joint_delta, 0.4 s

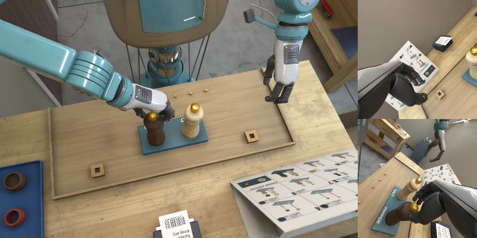R joints 108 50 -110 111 108 -42 -23, 446 -129 203, 0 0 -100, 27 96 0, 30, tips 15 24 125, 24 70 126, 6 70 125. L joints 119 49 -112 128 62 -67 80, 462 169 248, 0 0 -100, -99 11 0, 31, tips 15 -24 124, 24 -70 125, 7 -70 125. Torso joints 342. Base. Camera 735 -155 819, -39 13 -91, 24 97 4

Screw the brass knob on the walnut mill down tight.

R500504502498504496493487t500506500i500493500m500495500 L500500500500500500500501t501500500i500500500m500500500 B500500500
